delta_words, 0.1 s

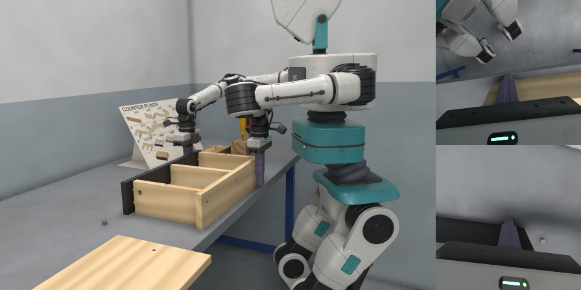R -124 402 1343, 0 100 0, 46 0 89, 0. L 137 403 1209, 0 100 0, -45 0 -89, 0. Base. Camera 420, -1 21 98, 100 3 0

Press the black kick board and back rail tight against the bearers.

R right 12 near 6 tipaway 0 L left 12 up 1 away 5 tipaway 0 open 1 B500500500
